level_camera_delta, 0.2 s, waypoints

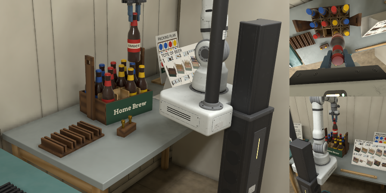R -44 253 1690, 1 100 0, 74 -1 67, 31. Base. Camera 733, 1 35 94, 100 -2 0

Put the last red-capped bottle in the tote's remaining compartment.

R440550460500500501469 B500500500
